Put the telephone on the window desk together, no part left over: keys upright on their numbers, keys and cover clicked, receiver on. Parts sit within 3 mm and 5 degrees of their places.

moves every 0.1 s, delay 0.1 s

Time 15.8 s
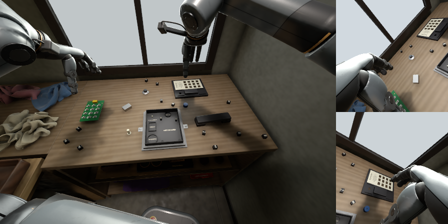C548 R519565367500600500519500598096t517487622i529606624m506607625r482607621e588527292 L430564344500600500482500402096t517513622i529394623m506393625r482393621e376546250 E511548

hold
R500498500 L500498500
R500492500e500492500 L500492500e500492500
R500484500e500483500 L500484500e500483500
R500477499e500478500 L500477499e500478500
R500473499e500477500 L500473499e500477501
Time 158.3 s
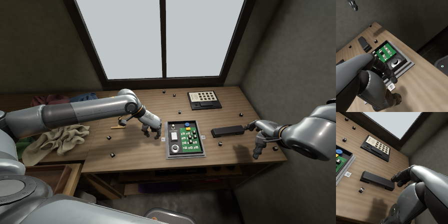C548 R581611312499600500519500598096t517487622i529606623m506607625r482607621e627529222 L475637333490599490401491510011t517473624i525434625m506457574r487460567e390563288 E511548

L445501485494513502500
L445501485494513502500
L446502486495513502500e491481486
L446504486495513502500e493483488
L455509487495510502500e495490491
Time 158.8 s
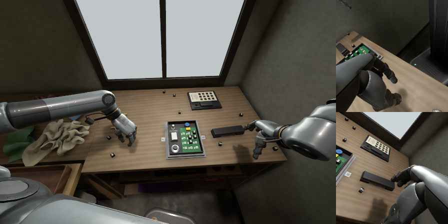C548 R581611312499600500519500598096t517487622i529606623m506607625r482607621e627529222 L446638325484597484406490534011t517473624i525434625m506457574r487460567e383553279 E511548

L471516490497506501500e499501496
L485515494498503501500e499504498
L494508497e500504500
Le500501500
hold
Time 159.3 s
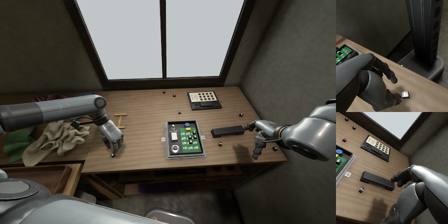C548 R581611312499600500519501598096t517487622i529606623m506607625r482607621e627529222 L435644320481596481410490542011t517473624i525434625m506457574r487460567e383553278 E511548

L500500500
L499507499
L497517497
L496524495
L495524495
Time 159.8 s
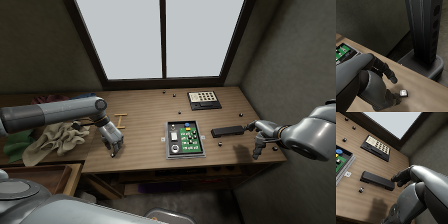C548 R581611312499600500519500598096t517487622i529606623m506607625r482607621e627529223 L434647320481596481410490542011t517473624i525434625m506457574r487460567e383555278 E511548

L496518497
L498508498
L500502499
hold
hold
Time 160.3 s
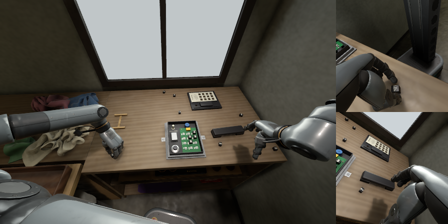C548 R581611312499600500519500598096t517487622i529606623m506607625r482607621e627529223 L432655318481596481410490542011t517473624i525434625m506457574r487460567e383559278 E511548

hold
Lt500497500i500503500
Lt500494500i500505500
Li500505500
Lt500495500i500505500
Lt500495500i500505500
Lt500499499i500502499
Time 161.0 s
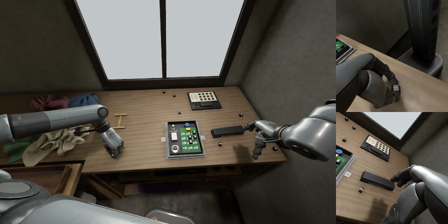C548 R581611312499600500519500598096t517487622i529606623m506607625r482607621e627529222 L432655318481596481410490542003t517467624i525440625m506457574r487460567e383559278 E511548

Lt501495498i500505498m500500499r500500499
Lm500500497r500500497
hold
L500498501m500500497r500500497
L501495501m500500497r500500497
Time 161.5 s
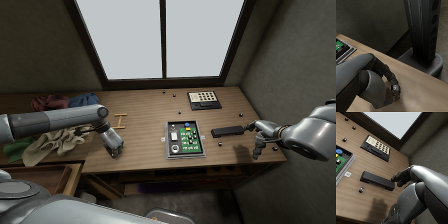C548 R581611312499600500519500598096t517487622i529606623m506607625r482607621e627529222 L432655318481596481410490542001t517466623i525440625m506456572r487460564e383559278 E511548

L503484503
L506472505
L512465507500501500500m500500499r500499499
L519466509500503500500
L534476510500507500500
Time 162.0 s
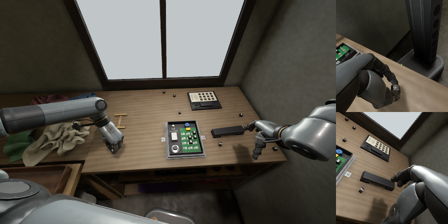C548 R581611312499600500519500598096t517487622i529606623m506607625r482607621e627529223 L437642321481596482410490543001t517466623i525440625m506456569r487459561e383554279 E511548

L549489511499511500500e517523528
L556497512500513500500e525529535
L558499512500514500500e532529537
L558499510500514500500e538527537
L558499510500514500500e542524535
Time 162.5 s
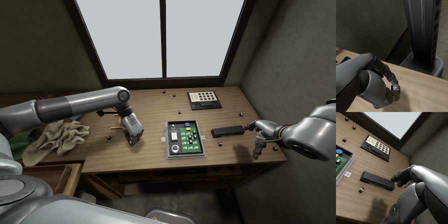C548 R581611312499600500519500598096t517487622i529606623m506607625r482607621e627529222 L460638327478596485420490559001t517466623i525440625m506456568r487459561e394565292 E511548

L558500510500514499500e547520533
L558499511501513499500
L558499511501513500500
L558500510500514500500
L558500510501514500500
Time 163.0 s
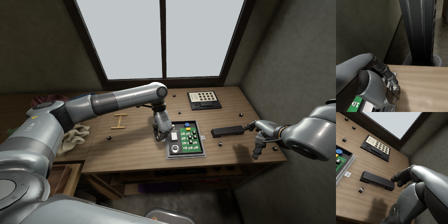C548 R581611312499600500519500598096t517487622i529606623m506607625r482607621e627529222 L495638334474596492440491579001t517466623i525440625m506456568r487459561e427576313 E511548

L557500510501514499500
L551502509501512499500
L543507508501510500500
L527515505501507500500
L512520503
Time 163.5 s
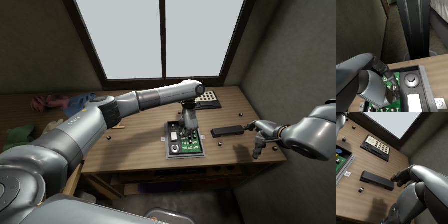C548 R581611312499600500519500598096t517487622i529606623m506607625r482607621e627529222 L522640339473596498459491591001t517466623i525440625m506456568r487459561e458576316 E511548

L503514501
hold
hold
hold
L499502502499500499500
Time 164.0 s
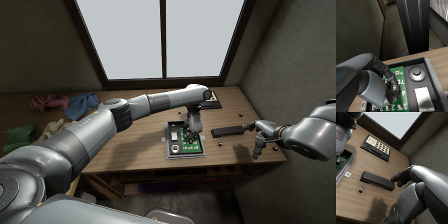C548 R581611312499600500519500598096t517487622i529606623m506607625r482607621e628529222 L524645340473596498460491591001t517466623i525440625m506456568r487459561e461577315 E511548

L498504503
L499503502499500500500
hold
L500501500
L500503499
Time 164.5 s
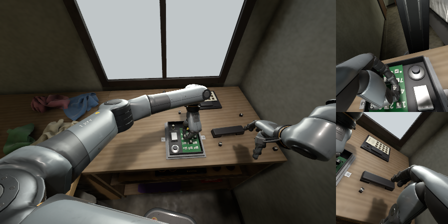C548 R581611312499600500519501598096t517487622i529606623m506607625r482607621e627529222 L523646340474596497460492591001t517466623i525440625m506456568r487459561e461578315 E511548

L500505499
L500505500
hold
L500501500
hold
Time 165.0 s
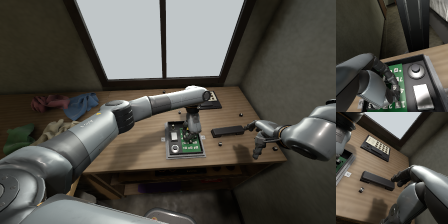C548 R581611312499600500519500598096t517487622i529606623m506607625r482607621e627529222 L523648340474596497460492591001t517466623i525440625m506456568r487459561e462578315 E511548

hold
Lt500497499i500504499
Lt500499500i500501500
Lt500501500i500499500
Lt500501500i500499500
